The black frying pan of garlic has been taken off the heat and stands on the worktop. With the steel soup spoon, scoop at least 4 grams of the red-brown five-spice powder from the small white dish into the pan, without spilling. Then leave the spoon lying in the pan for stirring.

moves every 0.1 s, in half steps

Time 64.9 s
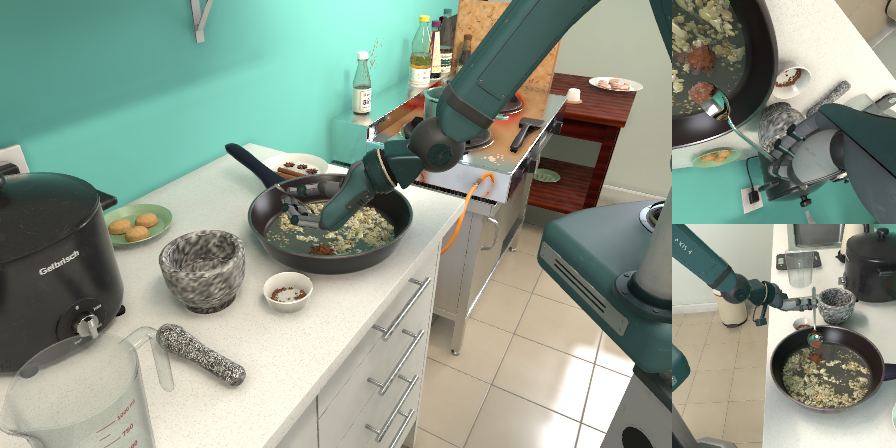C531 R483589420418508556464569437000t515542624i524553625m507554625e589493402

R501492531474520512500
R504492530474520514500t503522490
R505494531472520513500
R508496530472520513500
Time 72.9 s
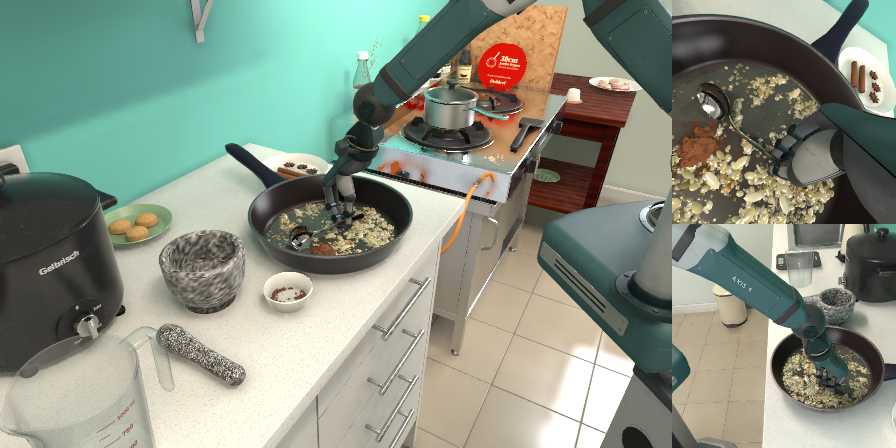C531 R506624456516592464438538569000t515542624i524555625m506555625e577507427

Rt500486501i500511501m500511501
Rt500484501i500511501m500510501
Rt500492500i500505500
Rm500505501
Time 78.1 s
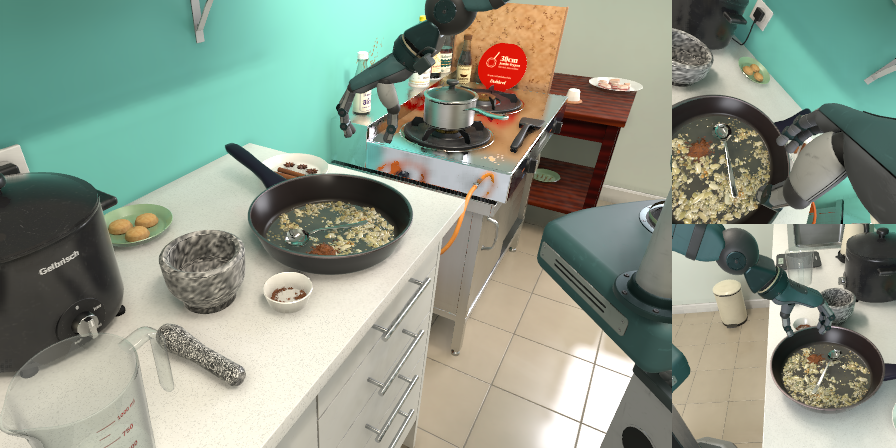C531 R515576452499600501410498544055t515512624i524582625m506582625e614484407

hold
hold
hold
hold
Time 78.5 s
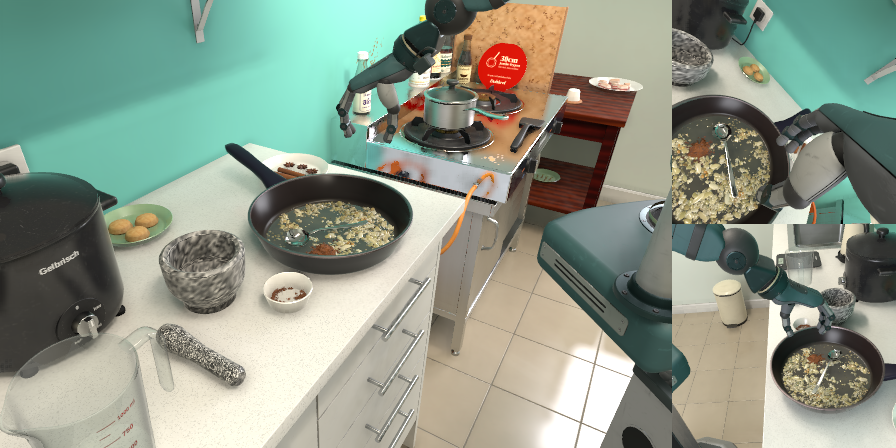C531 R515576452499600501410498544055t515512624i524582625m506582625e614484407

hold
hold
hold
hold
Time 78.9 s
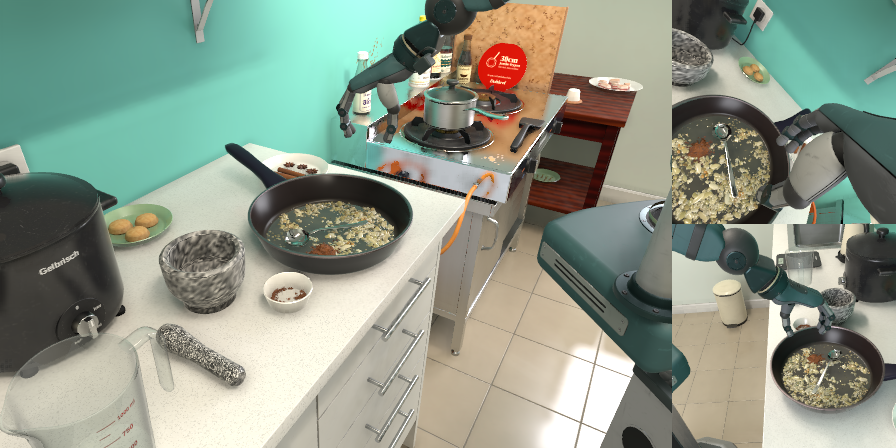C531 R515576452499600501410498544055t515512624i524582625m506582625e614484407

done
